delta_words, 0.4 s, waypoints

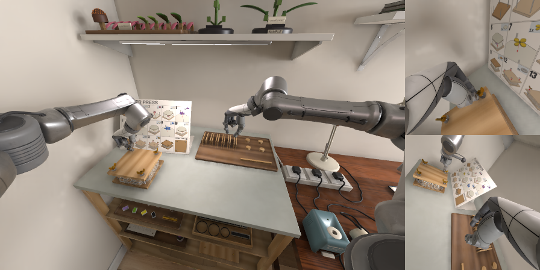R 125 340 522, -4 100 3, -73 -6 68, 12, tips 15 30 134, 16 71 136, 7 47 80, -11 43 71. L -369 459 561, -6 100 0, 98 6 -21, 0, tips 17 -44 134, 18 -56 136, 7 -48 68, -11 -47 60. Base. Head -17 34. Camera 559, 0 56 83, 100 0 0

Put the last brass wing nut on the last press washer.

R close 1t500500500i500500500m500500500r500500500 L right 2 away 2t503462480i509542473m500501500r500501500 B500500500
